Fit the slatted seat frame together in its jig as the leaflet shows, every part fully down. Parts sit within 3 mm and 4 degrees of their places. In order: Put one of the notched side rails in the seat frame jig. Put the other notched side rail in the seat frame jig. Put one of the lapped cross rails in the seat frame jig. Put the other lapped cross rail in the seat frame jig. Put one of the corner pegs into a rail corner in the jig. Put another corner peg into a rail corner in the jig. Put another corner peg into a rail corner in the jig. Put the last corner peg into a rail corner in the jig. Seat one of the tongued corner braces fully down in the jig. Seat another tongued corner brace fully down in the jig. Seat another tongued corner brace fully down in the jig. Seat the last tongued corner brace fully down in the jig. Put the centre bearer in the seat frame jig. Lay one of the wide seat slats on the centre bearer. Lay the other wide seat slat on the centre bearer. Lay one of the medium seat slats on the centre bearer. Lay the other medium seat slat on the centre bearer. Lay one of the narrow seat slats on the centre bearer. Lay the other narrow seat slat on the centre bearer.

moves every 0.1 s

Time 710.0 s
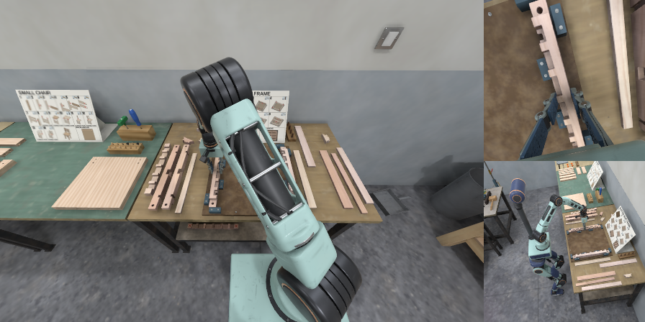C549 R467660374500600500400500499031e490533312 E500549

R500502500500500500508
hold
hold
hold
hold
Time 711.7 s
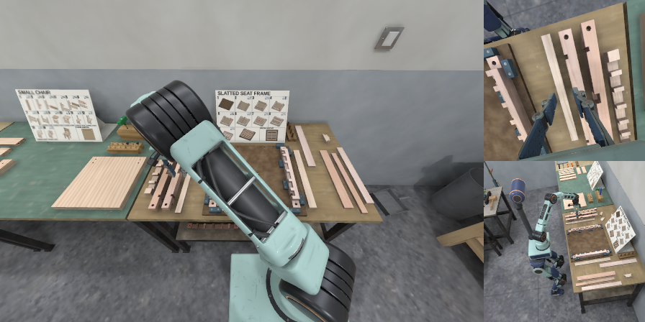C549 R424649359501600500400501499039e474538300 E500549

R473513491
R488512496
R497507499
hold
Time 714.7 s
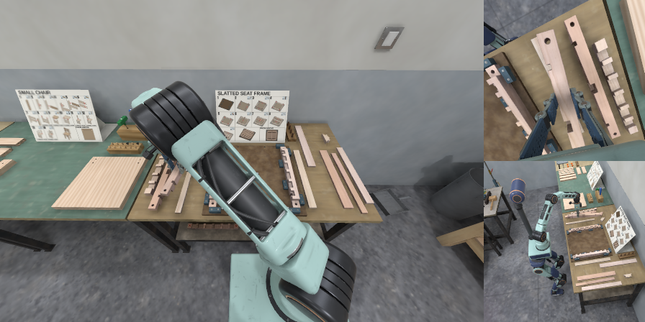C549 R427645364499600499402499519031e475537301 E500549

R532497525500517500500
R532499525501518500500
R532499524501518499500
R532499524501518499500e505501507
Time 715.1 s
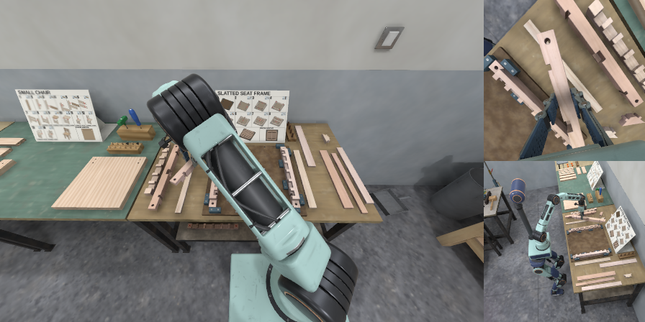C549 R441645375499600499411500545031e479537306 E500549

R532500524501518499500e505502508
R532500524502518500500e506502510
R533499525502518500500
R532499524501518500500
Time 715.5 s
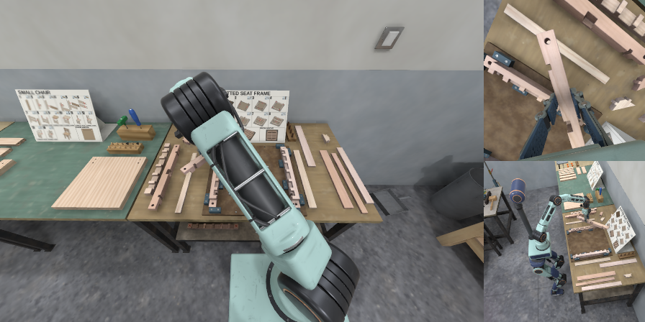C549 R455645386499600500427499568031e482538310 E500549

R532499525501518499500
R532500525501518499500
R533499524501518500500
R533499524501518500500
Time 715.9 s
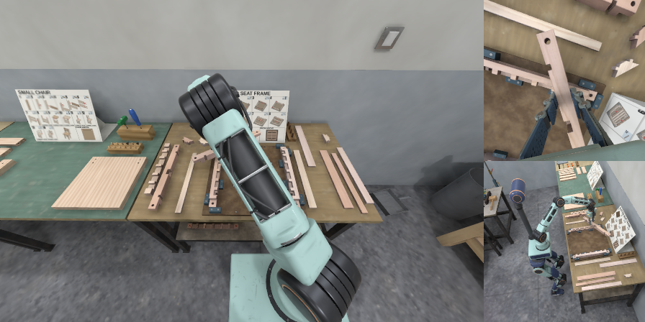C549 R468645397499600500448499586031e486541316 E500549

R532499524501518500500
R531499525501518499500
R532500524500518499500
R532500524501517500500
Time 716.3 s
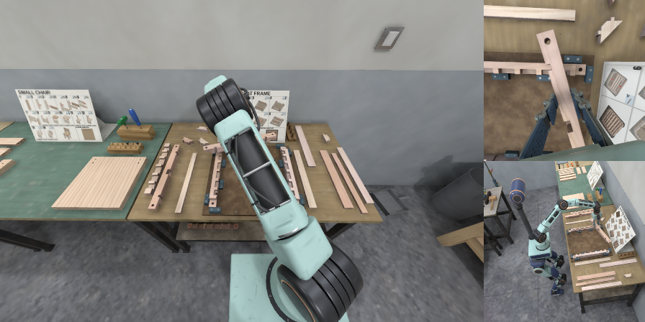C549 R482645407500600500473500596031e492545324 E500549

R532501524501517500500
R531503523501517500500
R527508520500515499500
R518511514501510499500
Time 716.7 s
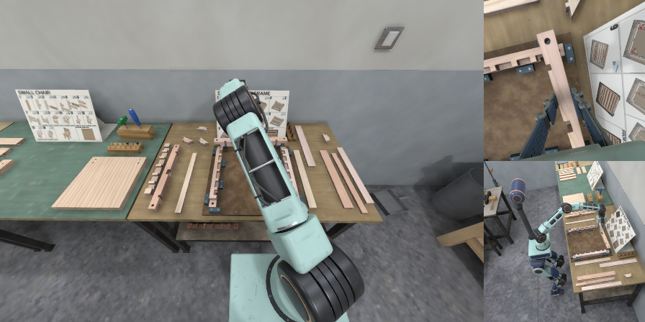C549 R494647417499600500497500600031e498552331 E500549

R509512507501505499500
hold
R500501500
hold
hold
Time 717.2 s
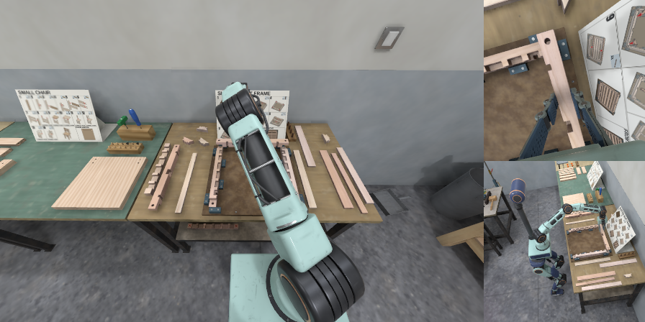C549 R495650418499600501499499600031e499555333 E500549

R501507500499500498500
R501513500499500497500
R501513501499500497500
R500508500
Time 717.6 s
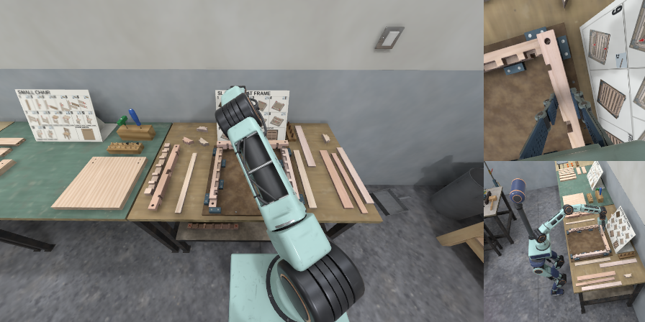C549 R496654418502600500499500600031e498558334 E500549

R500505500
R499503500
R497501500
R495500500
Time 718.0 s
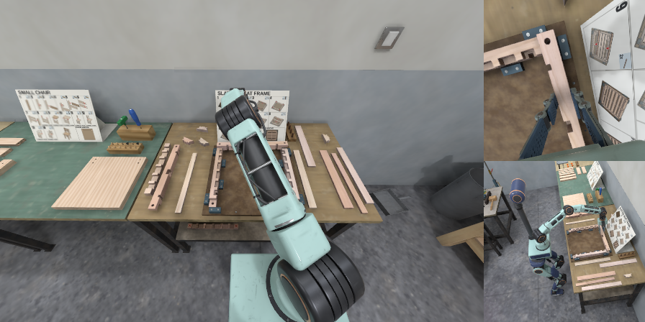C549 R495656418502600500499500600031e498559335 E500549

R497502500500500500500
R498504499500500501500
R499505499
R499506499500500501500
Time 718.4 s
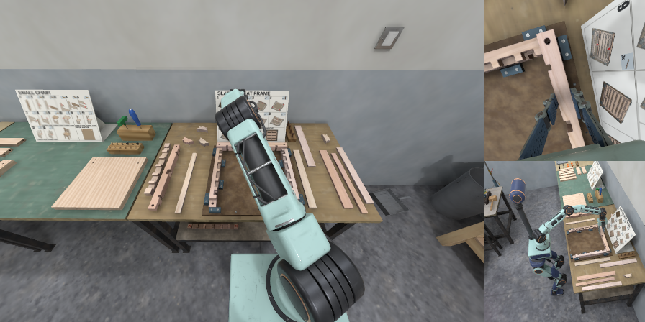C549 R495657418502600500500500600031e497560335 E500549

R500505499
R500505499
R501505499500500500500
R501504500
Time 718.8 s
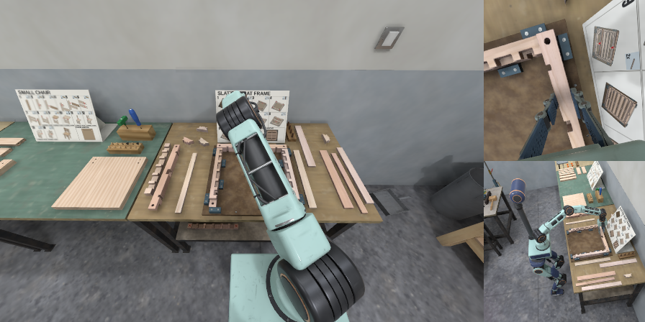C549 R495660418500600500499500600031e498560335 E500549

R501502500
R501501500
hold
R501501500
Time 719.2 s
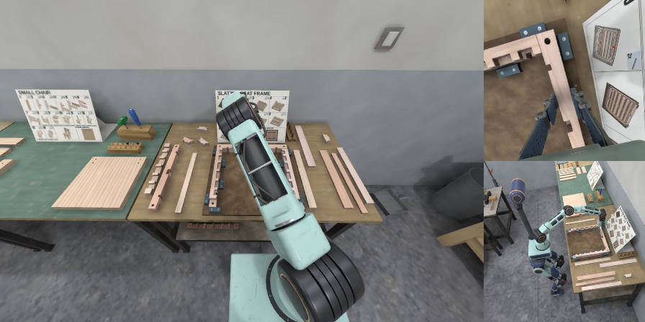C549 R495661418501600500499500600031e498561336 E500549

hold
hold
R501501500500500501510
R501501500500500501509
hold
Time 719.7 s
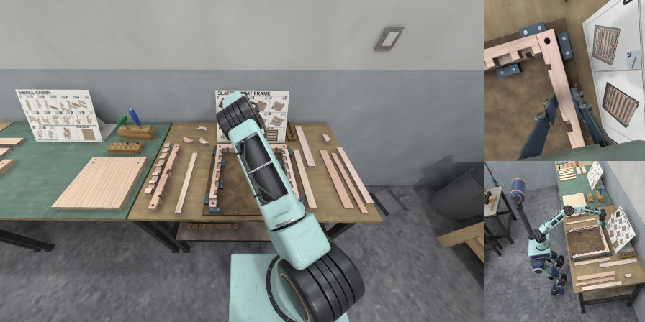C549 R496661418500600500500500600037e498560336 E500549

R499501500
hold
hold
hold
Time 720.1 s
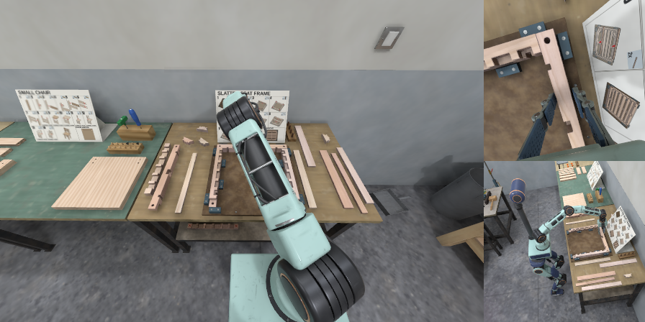C549 R495661418500600500500500600040e498560336 E500549

R500490500
R498479498500499500500
R487472491500494500500
R474473484500488500500e485479483
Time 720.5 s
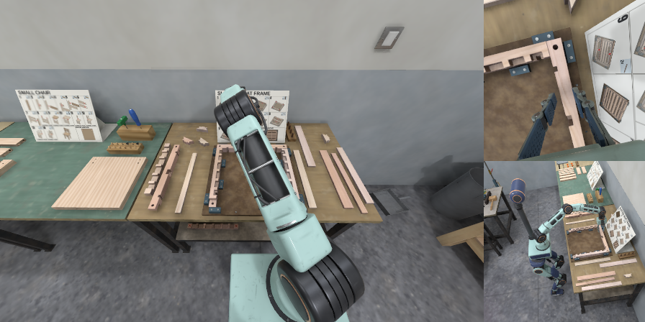C549 R491652415499600500493500600040e497555333 E500549

R465482477500483499500
R462493475500482499500
R460499474499481500500
R460500474499481500500
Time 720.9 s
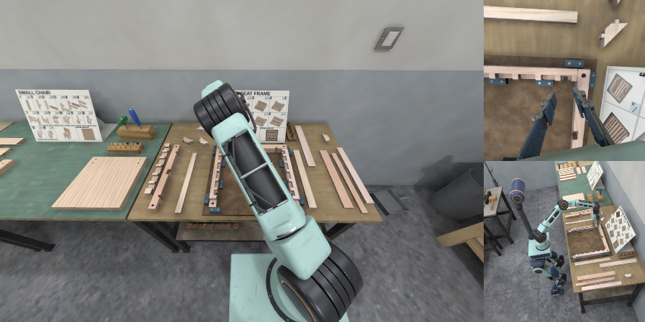C549 R475649404500600500466500594040e490548324 E500549

R461500474500481500500
R459500474500481500500
R460499475499481500500
R460500474499481500500
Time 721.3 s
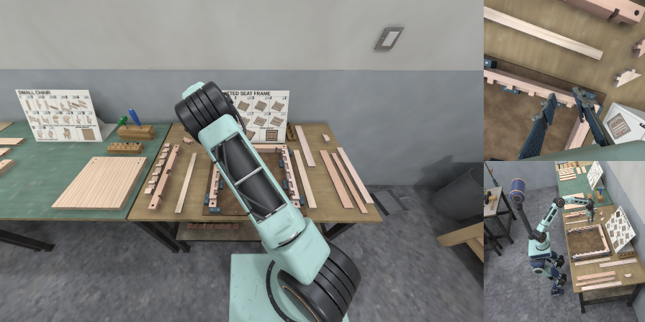C549 R458649393500600500441500581040e484544317 E500549

R460500474500481500500
R460500474500481500500
R460500474500480500500
R461500475500481500500
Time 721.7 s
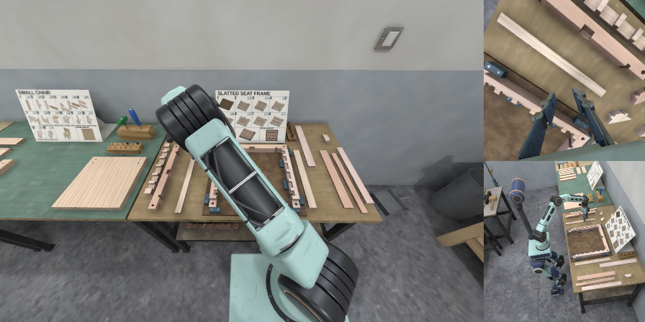C549 R441649381500600500420500560040e478543311 E500549

R460500473500481500500
R460500474500481500500
R460500474500481500500e485506488
R461500475499481500500e485508488
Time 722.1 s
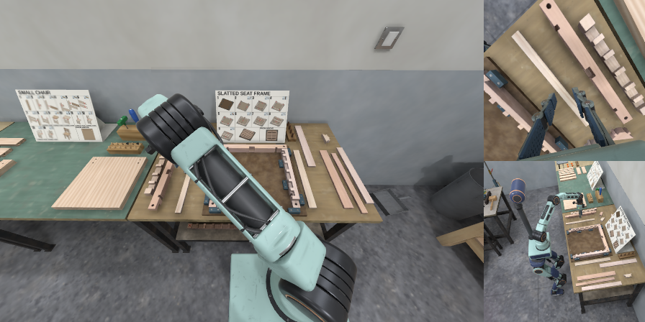C549 R424649369500600500406500534040e472544305 E500549

R461500474499481500500e486509490
R461501475500482500500
R463505475500482500500
R466509477500484501500
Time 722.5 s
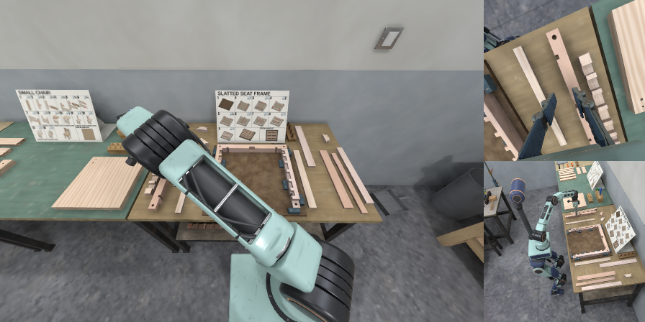C549 R408650358501600500400501507040e466549301 E500549

R477513485500489501500
R489513493500495500500
R496508498
hold
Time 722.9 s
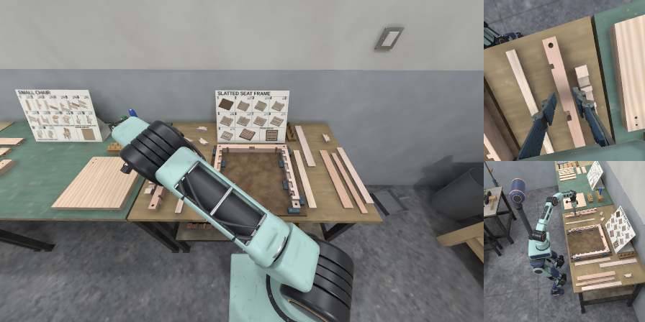C549 R403654355501600500400501500040e463553300 E500549

R500500500500500501500
hold
hold
R500506500
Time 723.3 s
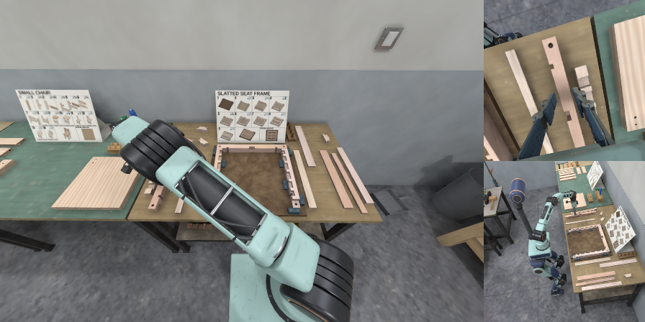C549 R403654355500600500400500500040e463553300 E500549

R501513500500499500500
R501518500
R500518501
R500514501
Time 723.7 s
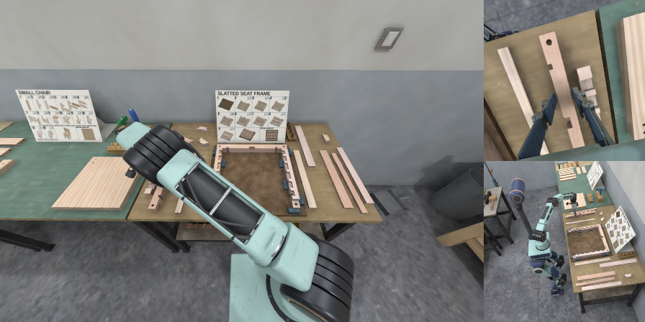C549 R403662355500600500400500499040e462556301 E500549

R500510500
hold
R500501500
R500500500500500500482
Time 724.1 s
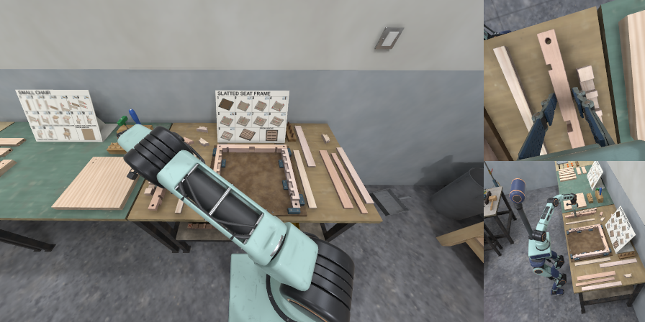C549 R403664355500600500400500499040e462557301 E500549

hold
hold
hold
hold
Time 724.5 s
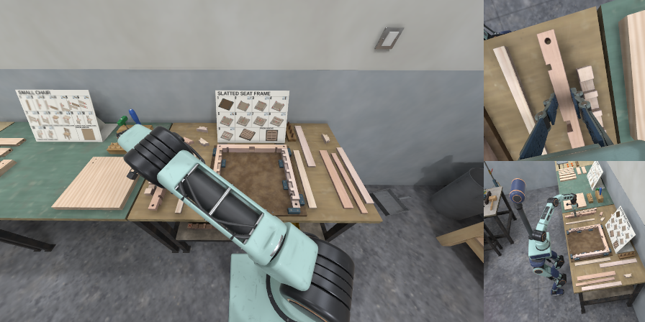C549 R403664355500600500400500499031e462557301 E500549

hold
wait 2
R501490500
R502479500
R507464499500497500500
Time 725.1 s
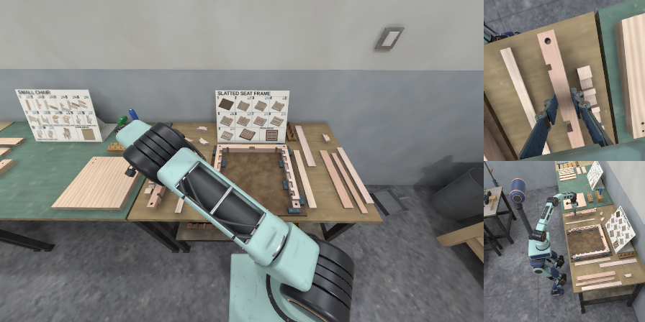C549 R404658355500600499400500499031e463555301 E500549

R516458497501494500500
R531463494501489500500
R544476491500485499500
R550490490500483499500
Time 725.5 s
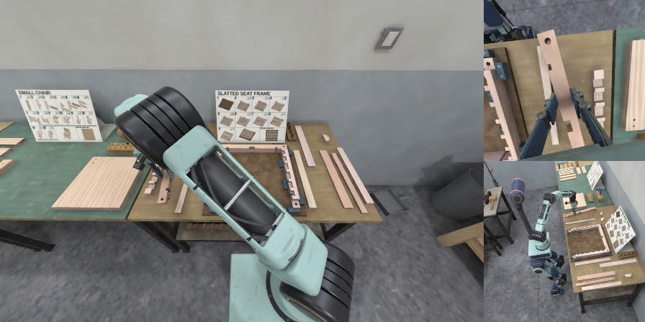C549 R419645353499600500402499480031e472537297 E500549

R551497490500482499500
R552499489500482499500
R552498489500482499500
R551499489500482499500
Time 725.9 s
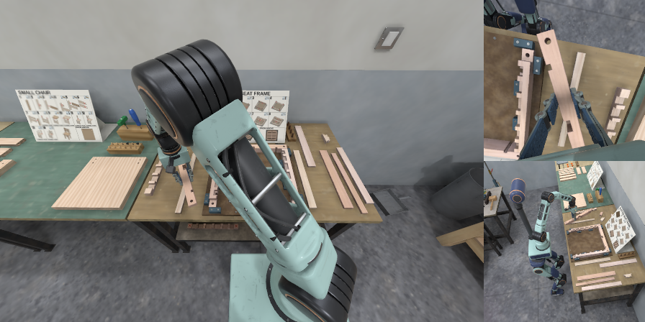C549 R441645348499600500411499454031e486524295 E500549

R552499489500482499500
R552499490500482499500e527481493
R552499490500482499500
R552499489500483499500
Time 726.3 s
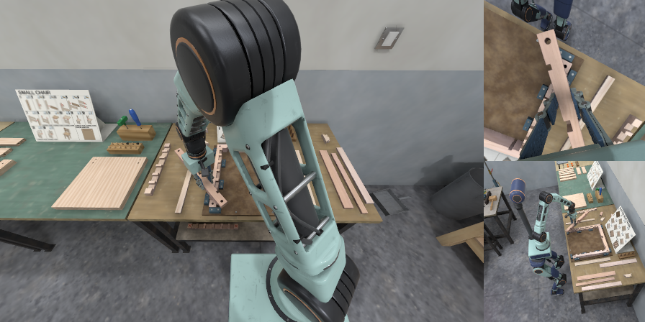C549 R464645344499600500428500431031e499515292 E500549

R551499489500483499500
R551499490500482499500
R551499490500482499500
R552499489500482499500
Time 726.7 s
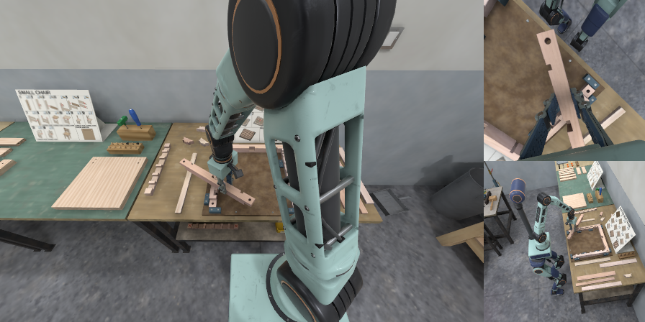C549 R486645339500600500449500414031e512509289 E500549

R552499489500482499500
R552499489500482499500
R553499489500482499500
R552500490500483500500
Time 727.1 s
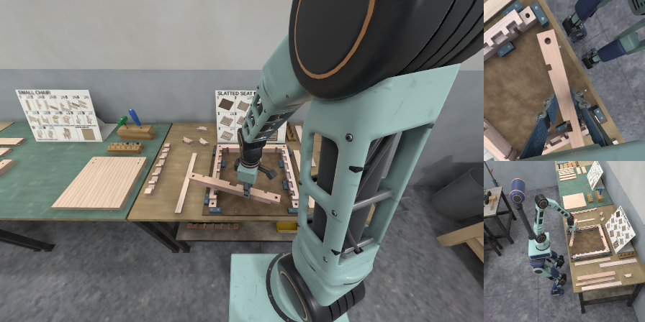C549 R509645335500600500475500403031e523505285 E500549

R551501490500483500500
R548504490500483499500
R543507491500485499500
R528510495500491499500
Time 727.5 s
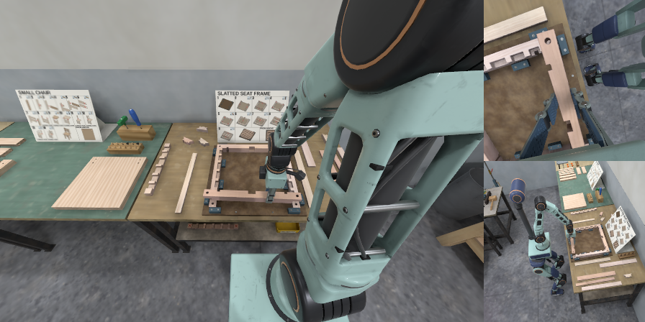C549 R528647331500600500498500400031e530504283 E500549

R513511497500496499500
R504507499
hold
hold
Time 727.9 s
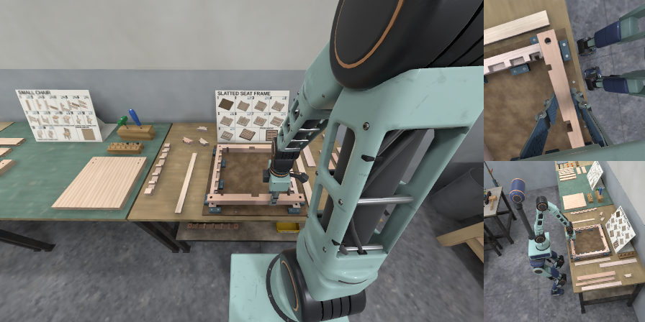C549 R531650331501600500501500400031e531504286 E500549

R499499500500500501500
hold
hold
R499508499500499503500
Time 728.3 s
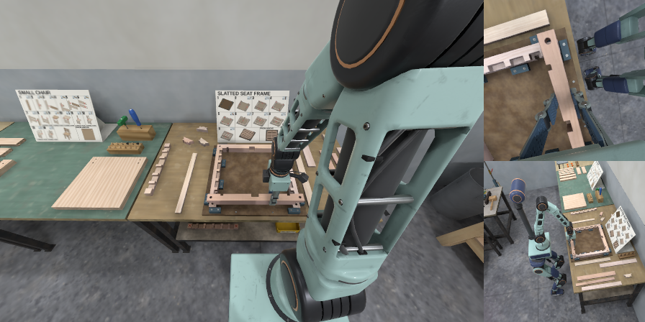C549 R530650331500600500501500400031e531504286 E500549

R498515498500499506500
R499514499
R500508500
R500505499
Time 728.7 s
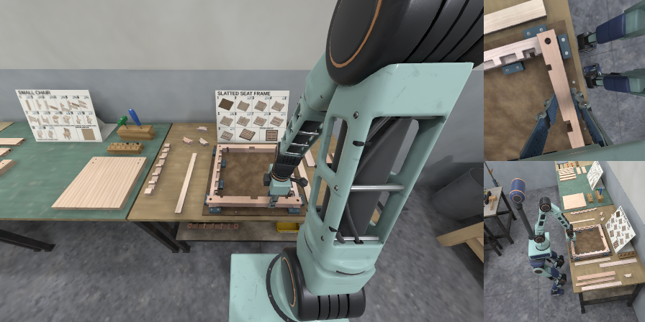C549 R530655331496600500502500400031e533507292 E500549

R501503499500500501500
R503502500
R504501500
R503501500500500500500
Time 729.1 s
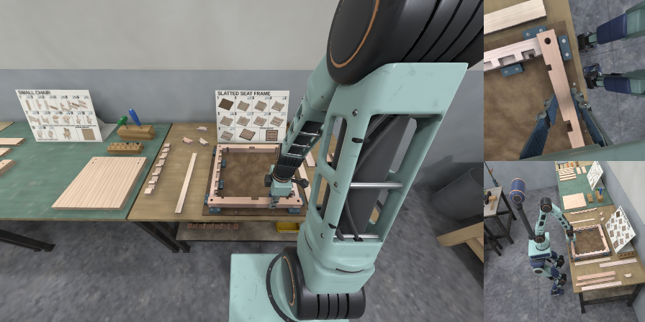C549 R531657330496600500502500400031e534507294 E500549

R501503500500500499500
R501505500500500499500
R500505500500500499500
R499505500
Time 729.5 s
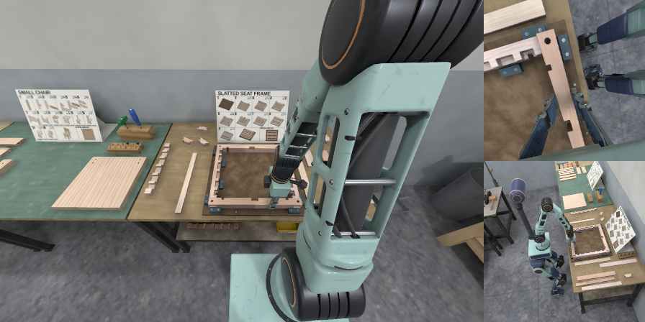C549 R531659331498600500501500400031e533508296 E500549

R499505500500500499500
R498505501
R498504501
hold
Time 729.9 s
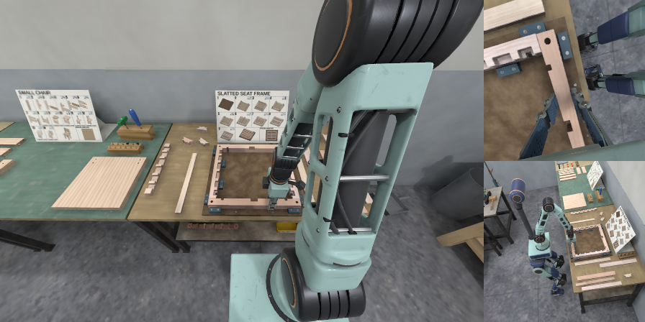C549 R530660331498600500501500400031e531509298 E500549

R499502500
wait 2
R499503500500499500510
R499503500500499500509
hold
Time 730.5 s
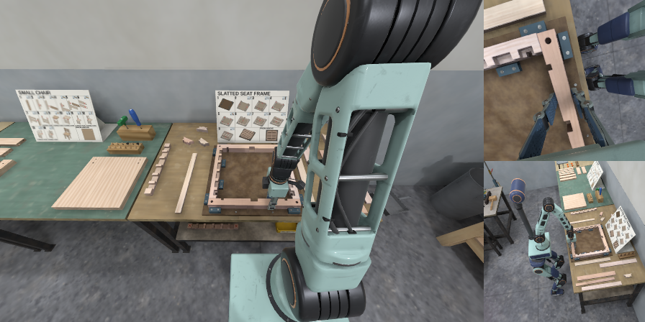C549 R530661331498600499502499400040e531509298 E500549

R500503499501500500500
R500501500
hold
hold
hold
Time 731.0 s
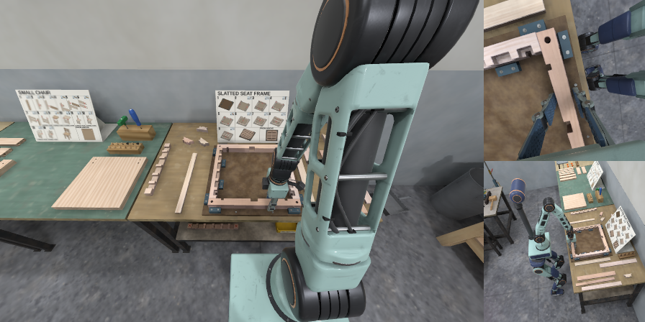C549 R530661331498600500501500400040e531510299 E500549

R500490499
R501480502500501500500e495491478
R506473512501504500500e498490476
R511471525502507501481
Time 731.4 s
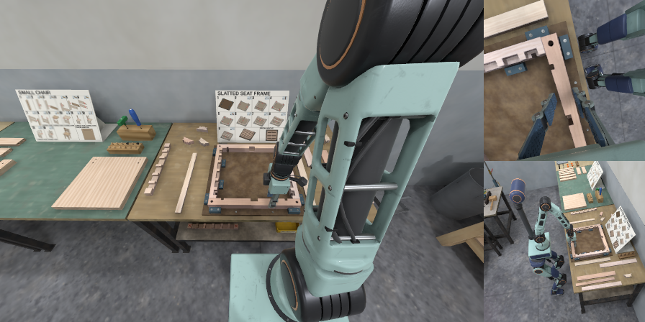C549 R530655332498600501500501400040e531506291 E500549

R517479538503511502500
R519491546504513502500
R520498549504514503500
R521500549504514503500
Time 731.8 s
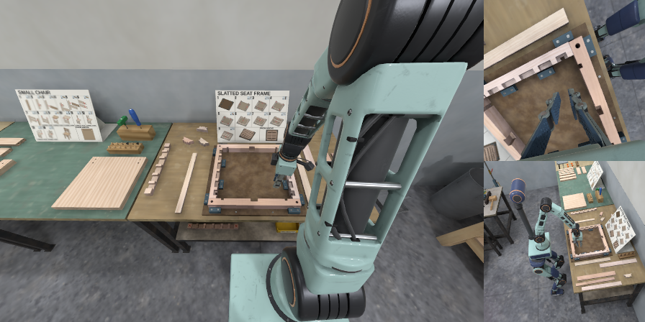C549 R538648351495600507481505402021e534508295 E500549

R522500549505514503500
R521500549505514503500
R521500549505514504500
R521500549505514504500e508516525
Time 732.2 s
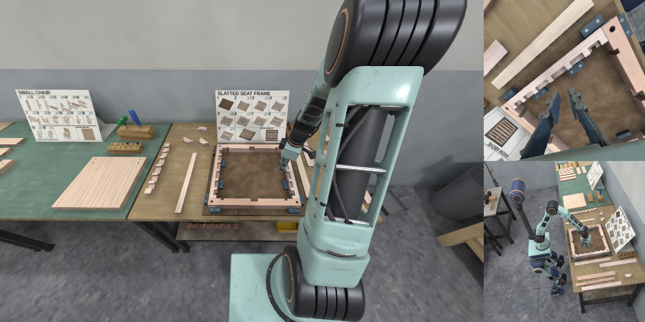C549 R547648373492599514460509409021e539514306 E500549

R521500549505514504500
R520500549504514504500
R521500549504514505500
R520500548505514505500
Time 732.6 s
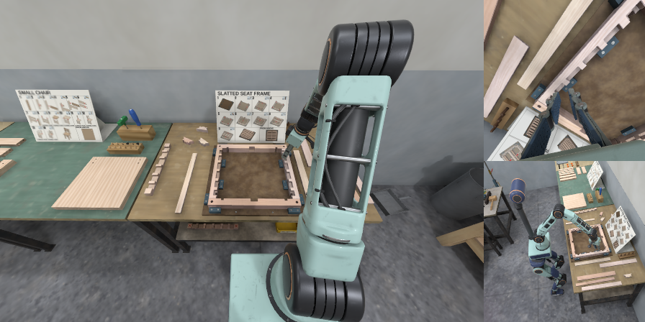C549 R556648394489597520441510420021e542523317 E500549

R521500549505514505500
R521500548504514505500
R521500548504514506500
R520500549504513506500
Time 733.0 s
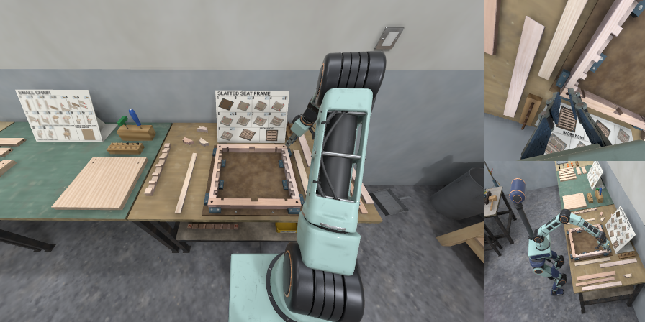C549 R564648416486595528425508434021e548534328 E500549

R520500549504513506500
R519501549504513506500
R519502546504513506500
R517504541504512506500
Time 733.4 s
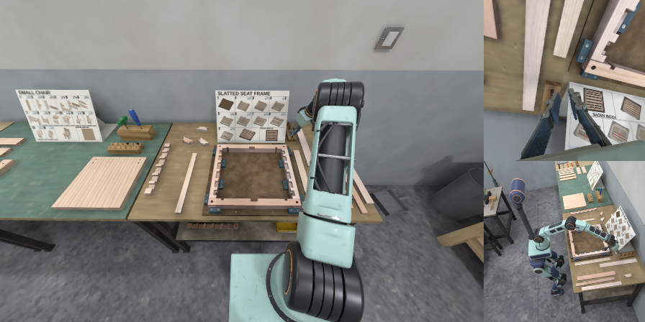C549 R573649437483592534413502450021e554551337 E500549

R512507528503508504500
R507508515502504502500
R502506507
hold
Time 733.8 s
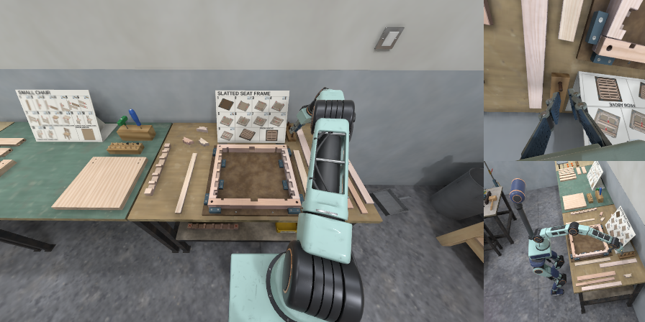C549 R576651445482591537410500457021e557562341 E500549

hold
hold
R501502503
R502505506
